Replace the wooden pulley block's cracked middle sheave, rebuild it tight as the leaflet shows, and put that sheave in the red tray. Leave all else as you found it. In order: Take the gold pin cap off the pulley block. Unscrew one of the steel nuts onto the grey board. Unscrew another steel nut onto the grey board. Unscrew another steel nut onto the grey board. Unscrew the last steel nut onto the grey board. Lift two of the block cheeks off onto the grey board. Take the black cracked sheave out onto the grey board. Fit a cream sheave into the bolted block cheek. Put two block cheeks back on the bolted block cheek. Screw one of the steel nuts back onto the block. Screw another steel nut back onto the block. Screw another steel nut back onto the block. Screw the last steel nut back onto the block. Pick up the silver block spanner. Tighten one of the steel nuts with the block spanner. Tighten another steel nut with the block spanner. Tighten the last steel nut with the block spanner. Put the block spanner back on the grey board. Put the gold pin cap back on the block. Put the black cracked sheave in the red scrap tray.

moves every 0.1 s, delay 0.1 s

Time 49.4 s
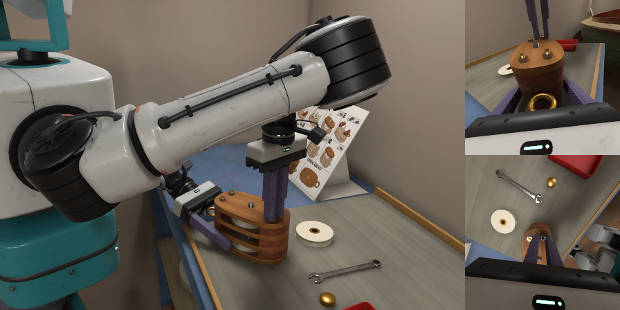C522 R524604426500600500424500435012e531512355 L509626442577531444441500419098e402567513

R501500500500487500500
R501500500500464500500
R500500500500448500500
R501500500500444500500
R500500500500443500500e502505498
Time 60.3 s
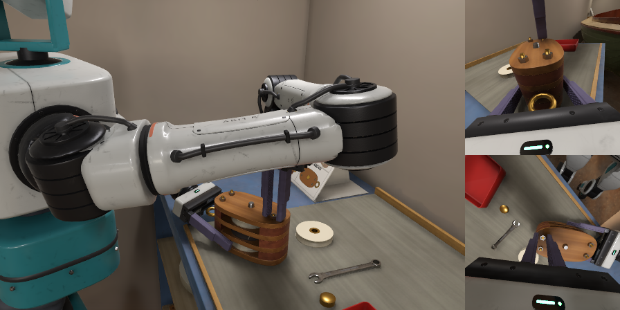C522 R524603426500600500439500580022e535527352 L509626442577531444441500419098e402567513

R499500500500557500500e499495501
R500499500500558500500
R500499500500558500500
R500500500500557500500e499495501
R500500500500557500500
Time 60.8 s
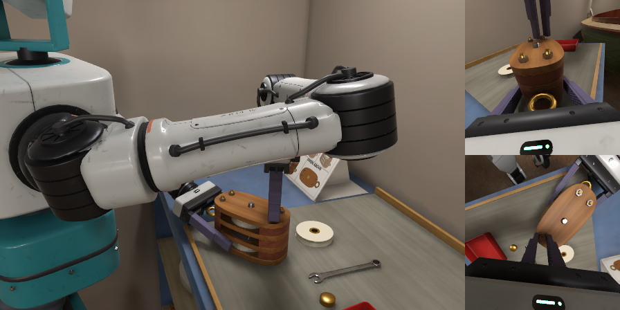C522 R524603426500600500533500595022e535525353 L509626442577531444441500419098e402567513

R500500500501557500500e498492500
R500500500501558500500
R500500500500558500500
R500500500500557500500
R499500500500557500500e498493501
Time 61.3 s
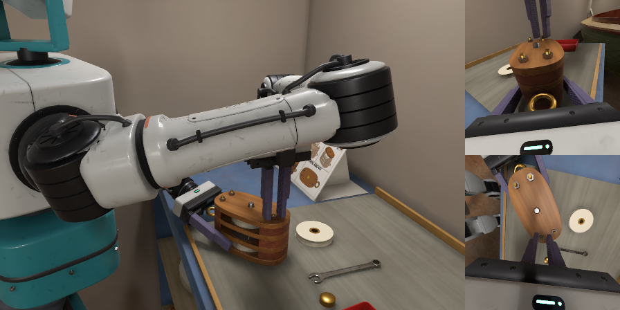C522 R524603426500600500599500515022e534522353 L509626442577531444441500419098e402567513

R499500500500557500500
R500499500500557500500
R500500500500558500500
R500500500500558500500e498492500
R500500500500557500500
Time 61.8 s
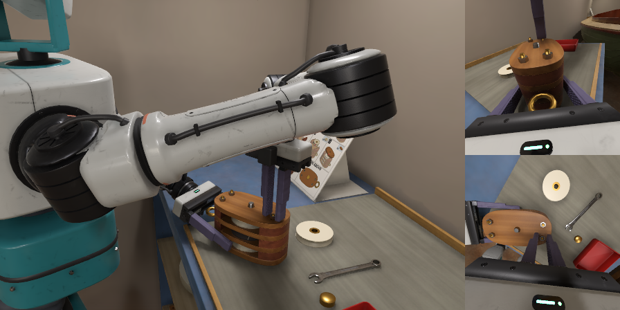C522 R524603426500600500549500413022e533518353 L509626442577531444441500419098e402567513

R500500500500557500500
R500500500500557500500e496489502
R500500500500557500500
R500499500500558499500
R500500499500554500500
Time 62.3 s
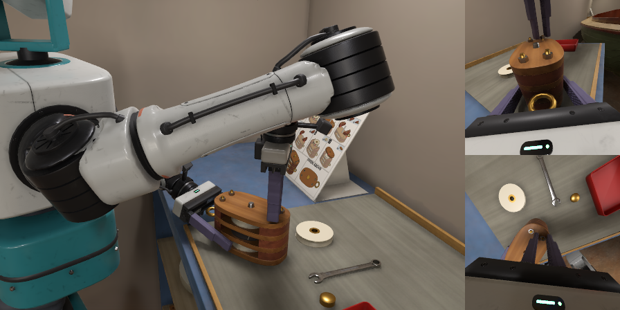C522 R524603426500600500456500410022e531513354 L509626442577531444441500419098e402567513

R500500500500533500500
hold
hold
R500500500500500500500
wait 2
R500500500500500500478
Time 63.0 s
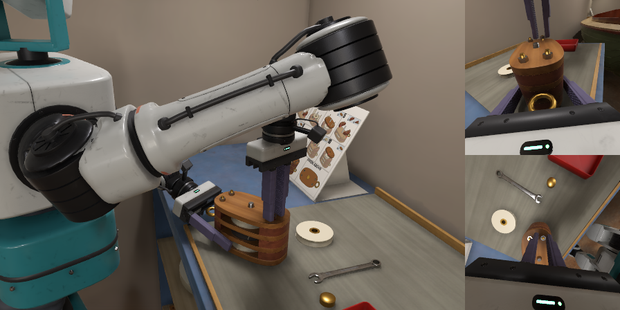C522 R524603426500600500424500435022e531512355 L509626442577531444441500419098e402567513

hold
hold
hold
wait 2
R501499500500496500500
R501499500500477500500
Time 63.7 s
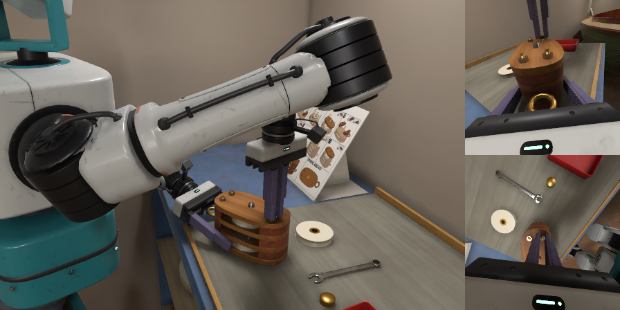C522 R524603426500600500424500435012e531512355 L509626442577531444441500419098e402567513

R500499500500456500500
R500499500500447500500
R500499500500445500500e502505498
R500499500500445500500
R500499500500445500500
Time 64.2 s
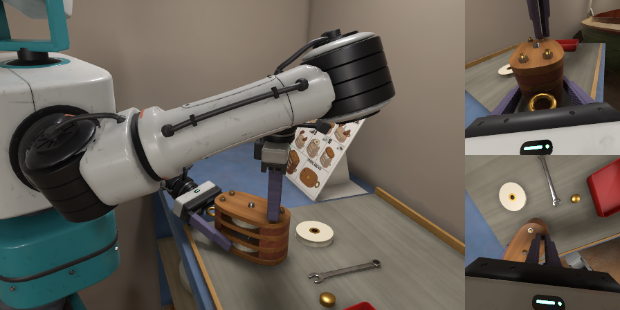C522 R524603426500600500500500400012e532516354 L509626442577531444441500419098e402567513

R500499500500445500500
R500499500500445500500
R500499500501445500500e502506497
R500499500501445500500
R500499501500445500500
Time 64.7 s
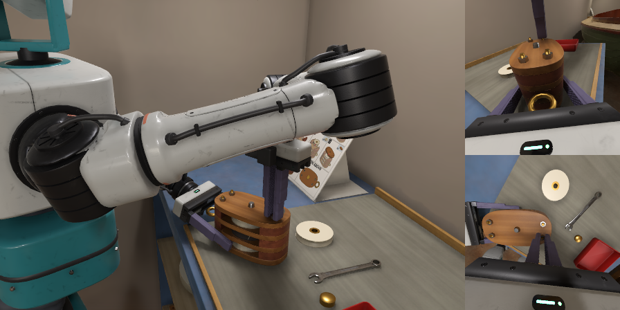C522 R524603426500600500586500450012e534520353 L509626442577531444441500419098e402567513

R500499501500445500500e501504500
R500499501500445500500
R500499500500445500500
R500499500500445501500
R500499500500445500500e501504499
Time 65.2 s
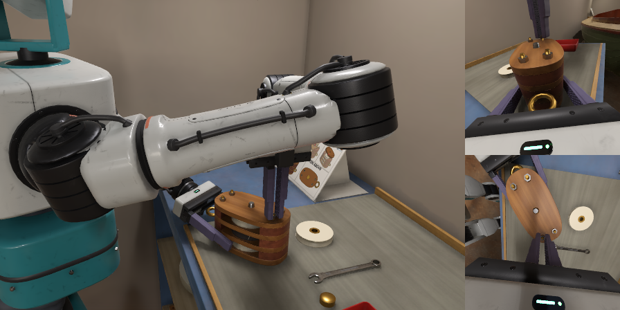C522 R524603426500600500581500559012e535524352 L509626442577531444441500419098e402567513

R500499500500445500500
R500499500500445500500
R500499500500445500500e500501500
R500499500500445500500
R500499500500445500500
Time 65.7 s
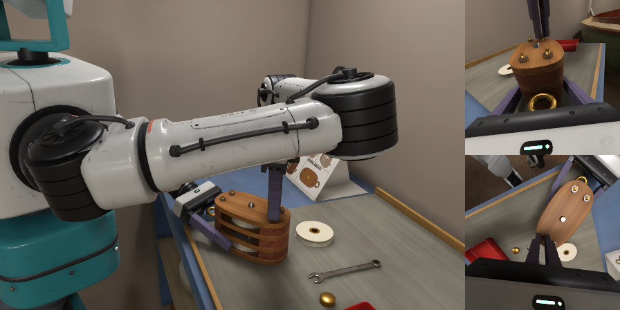C522 R524603426500600500500500600012e535526352 L509626442577531444441500419098e402567513

R500499500500445500500
R500499500500445500500
R500499500500445500500e500500501
R500499500500445500500
R500498500500449500500
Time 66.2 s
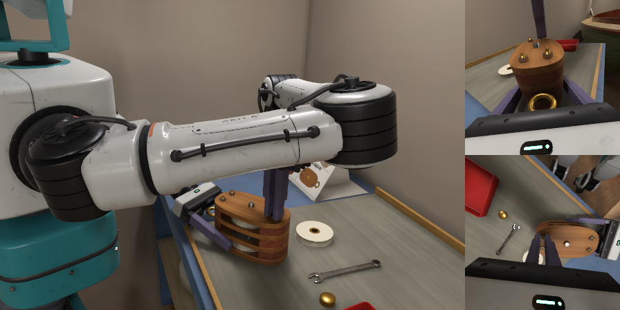C522 R524603426500600500414500551012e535528352 L509626442577531444441500419098e402567513

R500497500500468500500
R500496500
hold
hold
hold
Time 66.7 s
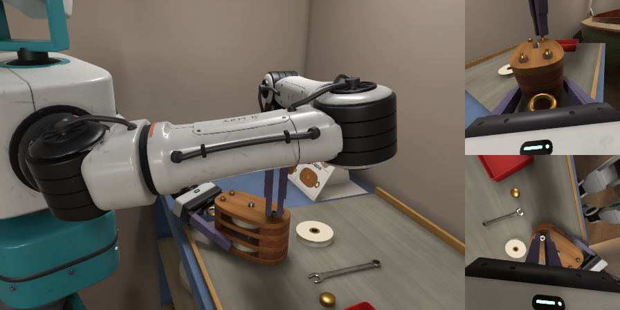C522 R524601426500600500401500514012e536528352 L509626442577531444441500419098e402567513

R499495500500502500500
R497490498500506500500
R486489492500520500500
R474493486500535500500
R468499483500543500500e498491492
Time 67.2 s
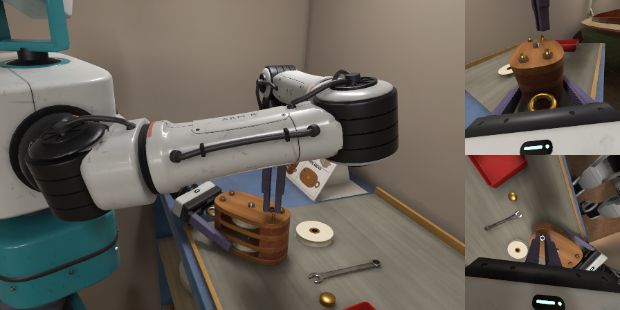C522 R520598424500600500407500536012e535526349 L509626442577531444441500419098e402567513

R467507482499546500500e499493494
R473518485499547501500e500500498
R481529490500547501500
R490536495500547501500
R496539498500546500500
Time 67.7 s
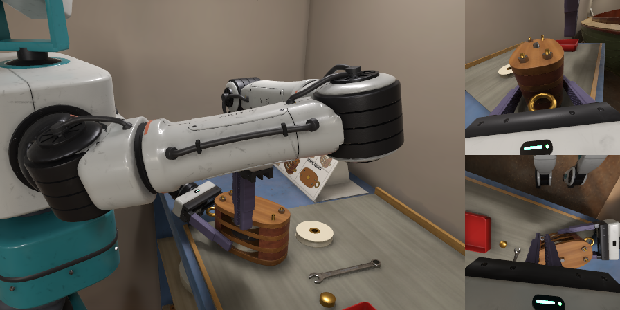C522 R506609416500600499476501597012e535527349 L509626442577531444441500419098e402567513

R499540499501546500500
R500538500501545500500e502516505
R500533500501538500500
R500526500500529500500
R500518500500516500500
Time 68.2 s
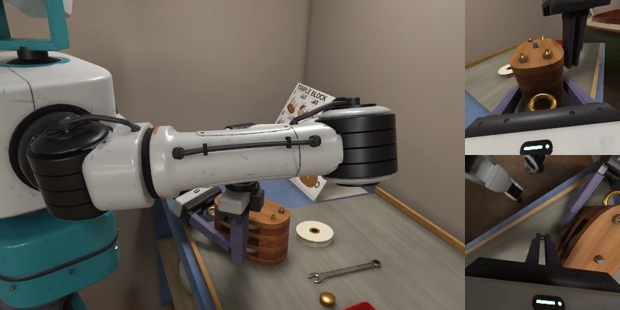C522 R505627416500600500544501590012e536536352 L509626442577531444441500419098e402567513

R500510500
R500504500
R500501500
hold
hold
R500500500500500500514
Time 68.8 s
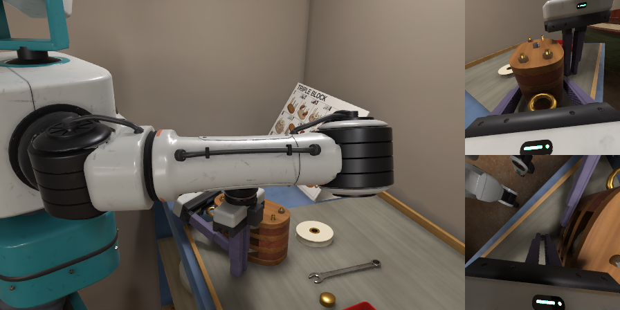C522 R506631416500600500552500586012e537538353 L509626442577531444441500419098e402567513

R500500500500500500511
hold
hold
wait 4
R500493500
R500482500
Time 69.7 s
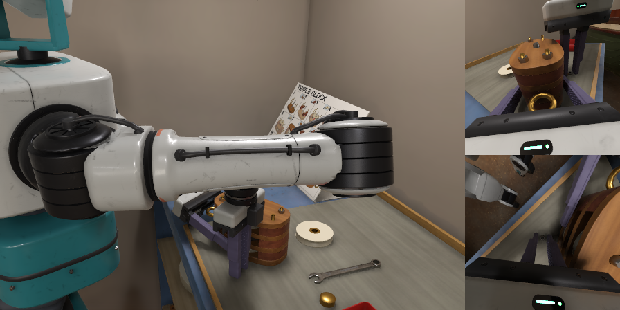C522 R506630416500600500552500586023e537537352 L509626442577531444441500419098e402567513

R500474500500504500500
R500471499500510500500
R500471500500522500500
R500475500500537500500e498486497
R500478500500545500500e498486497
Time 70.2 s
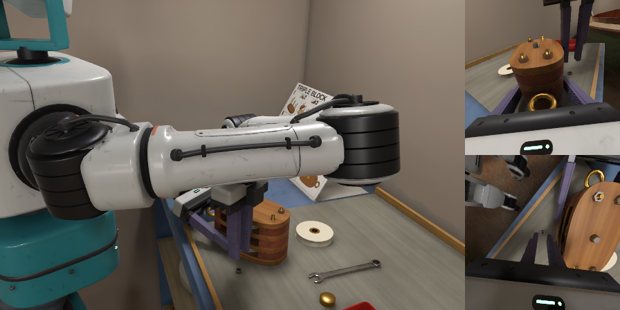C522 R506615416500600500577500563023e536530349 L509626442577531444441500419098e402567513

R500478500500548500500e497486499
R500478500499549500500
R500478500499548500500
R501479501500548500500
R503479502500549500500e497486498
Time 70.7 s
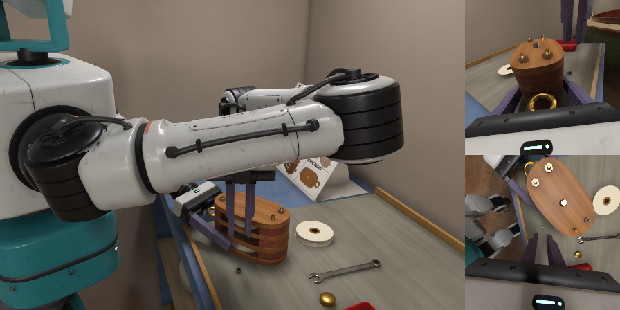C522 R506604416500600500599500487023e535523348 L509626442576531444441500419098e402567513

R507482505500549500500e497486499
R512488509500548500500e497489503
R516493511500548500500
R517497513500548500500
R517500513500548500500
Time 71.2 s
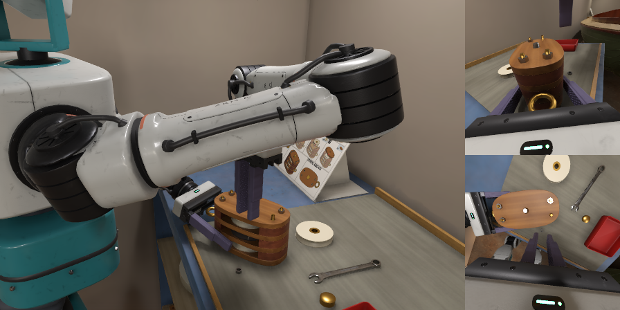C522 R512597420500600500549500413023e533518350 L509626442576531444441500419098e402567513

R518500513500548500500
R518500513500548500500e498495509
R518501513500548500500e497493511
R517500513500548499500
R518500513500548499500
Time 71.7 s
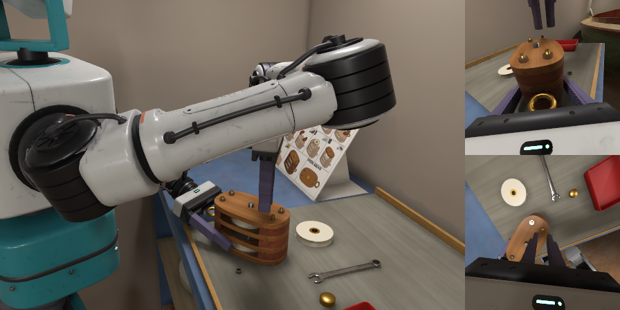C522 R521598427499600500460500408023e532516355 L509626442577531444441500419098e402567513

R517501512500547500500
R516501511500544500500
R511501509500532499500
R505501504500514499500
hold
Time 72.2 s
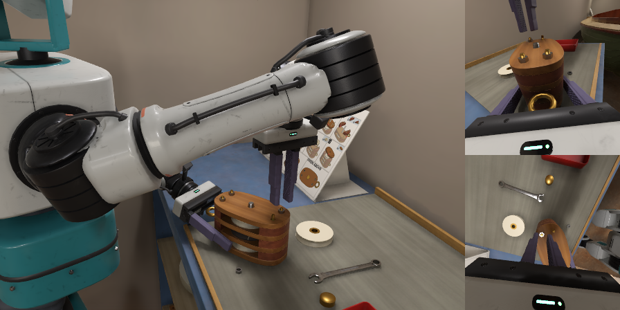C522 R529598433500600500409500459023e531515360 L509626442576531444441500419098e402567513

hold
R500507499500500500500
R500514498
R500515499
R500510500
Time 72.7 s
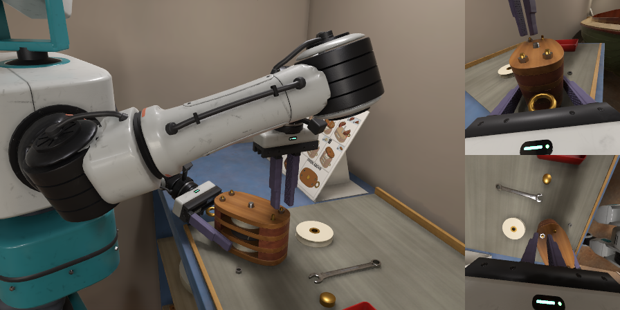C522 R529602433500600500409500460023e532517360 L509626442576531444441500419098e402567513

R500505500
R500502500
hold
hold
R500500500500500500477
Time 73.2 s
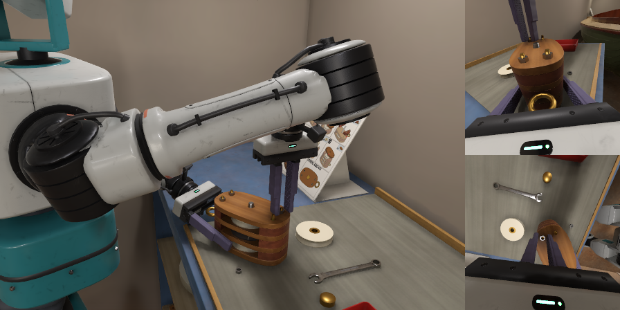C522 R529604433500600500409500460023e532518360 L509626442576531444441500419098e402567513

hold
hold
hold
R500499500501497500500
R500499500501477500500
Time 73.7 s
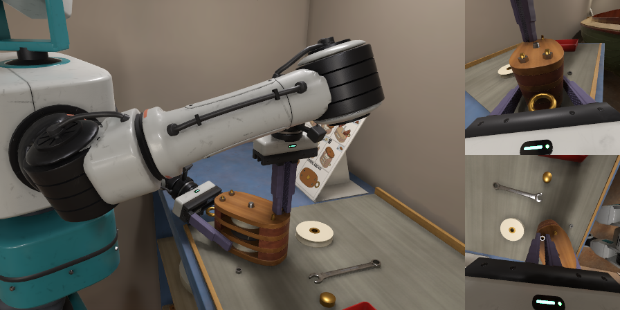C522 R529604433500600500409500458012e532518360 L509626442577531444441500419098e402567513

R500499500500456500500
R500499500500446500500e501504500
R500499500500445500500
R500499500500445500500
R500499500500445500500
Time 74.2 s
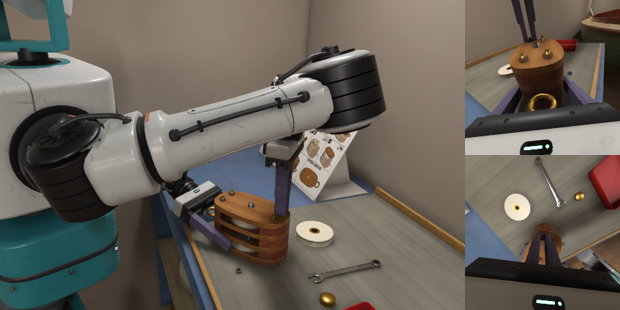C522 R529604433500600500492500400012e533521359 L509626442577531444441500419098e402567513

R500499500500445500500
R500499500500445500500
R500499500500445500500e501503499
R500499499500445500500
R500499499500445500500
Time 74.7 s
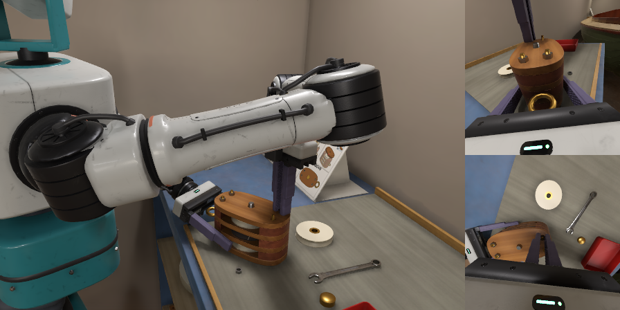C522 R529604433500600500576500435012e534524359 L509626442577531444441500419098e402567513

R500499500500445500500
R500499500500445500500e501504498
R500499500500445500500
R500499499500444500500
R500499499500444500500e500501500
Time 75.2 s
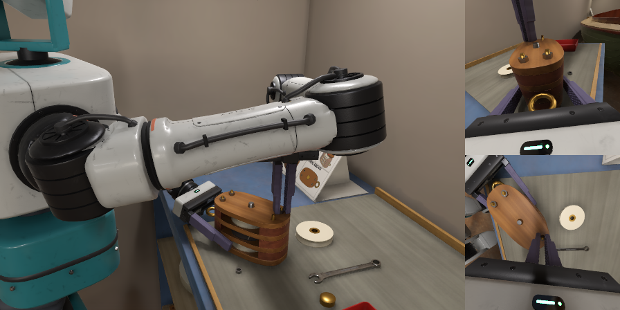C522 R529604433500600500594500533012e535527359 L509626442576531444441500419098e402567513

R500499500500445500500
R500499500500445500500
R500499500500445500500
R500499500500445500500
R500499500500445500500e500500501
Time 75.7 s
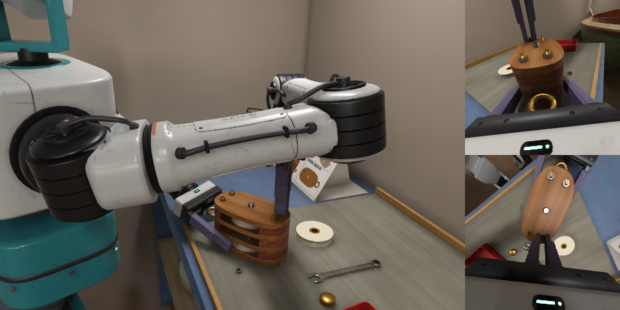C522 R529604433500600500518500598012e535530358 L509626442577531444441500419098e402567513

R500499500500445500500
R500499500500445500500
R500499500500445500500
R500499500500445500500
R500499500500449500500
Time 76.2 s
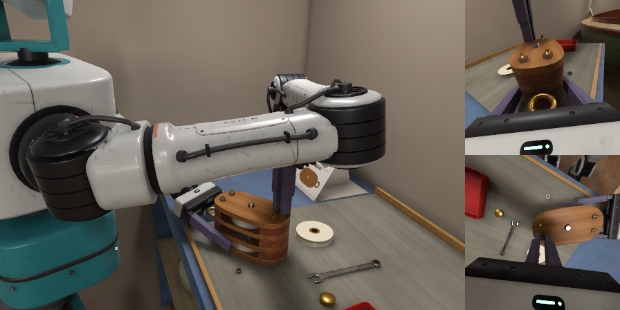C522 R529604433500600500424500565012e535531358 L509626442577531444441500419098e402567513

R500499500500468500500
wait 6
R500498499
hold
hold
R500498500500500500514
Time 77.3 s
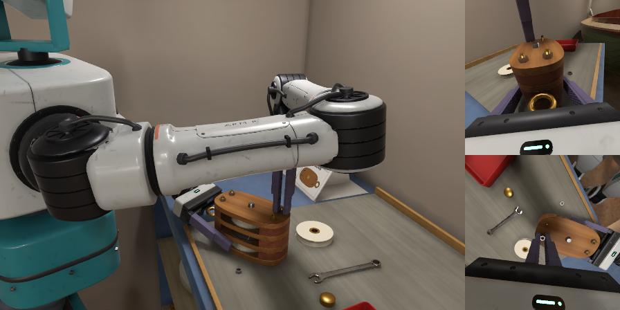C522 R529604433500600500409500542012e536532358 L509626442577531444441500419098e402567513

R500498500500500500510
hold
hold
R499501499500513500500e500497499
R499501500500536500500
R500500500500551500500
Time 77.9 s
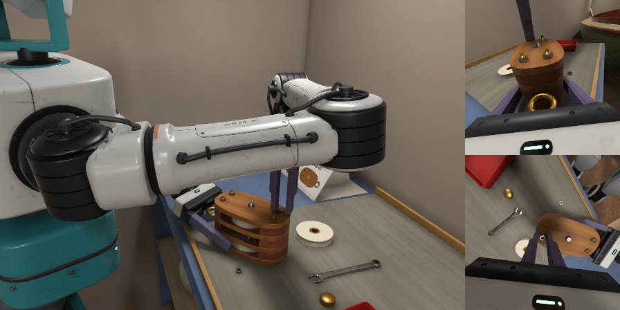C522 R529603433500600500417500555022e535531358 L509626442577531444441500419098e402567513

R500500500500556500500
R500500500500558500500e499495501
R499500500500558500500
R499500500500557500500
R500500500500557500500e499494500
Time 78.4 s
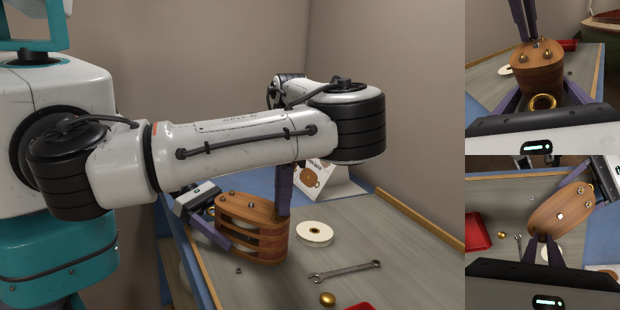C522 R529603433500600500509500600022e535529358 L509626442577531444441500419098e402567513

R500500500500558500500
R500499500500558500500
R500500500500557500500
R500500500500557500500
R500500500500557500500e499494500
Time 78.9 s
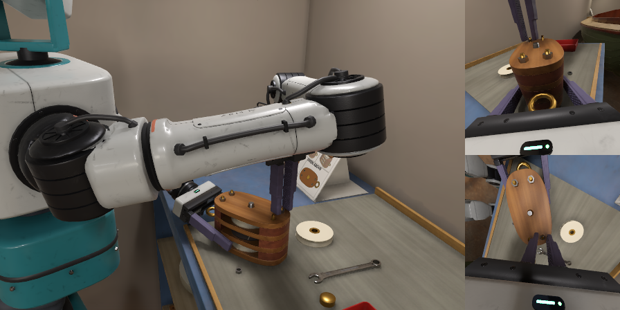C522 R529603433500600499592500539022e535527359 L509626442577531444441500419098e402567513

R500500500500557500500
R500500500500558500500
R500500500500558499500
R500499500500557499500e498492500
R499500500500557500500
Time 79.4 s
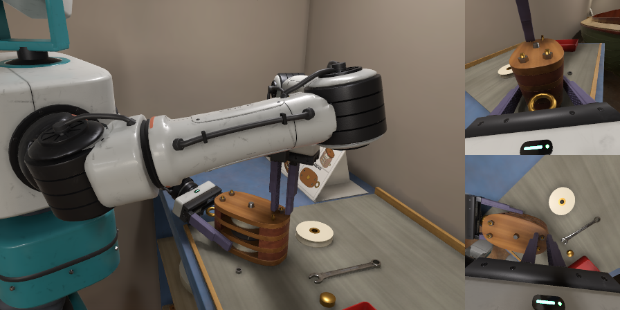C522 R529603433500600500577500436022e534524359 L509626442576531444441500419098e402567513

R499500500500557500500
R500500500500557500500
R500499500500558500500
R500500500500558500500e498492500
R500500500500557500500
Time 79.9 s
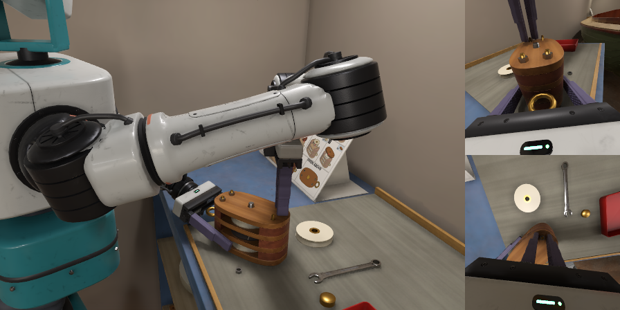C522 R529603433500600500478500402022e533521359 L509626442577531444441500419098e402567513

R500500500500557500500
R500500500500545500500
R500500500500521500500
R500500499500505500500
hold
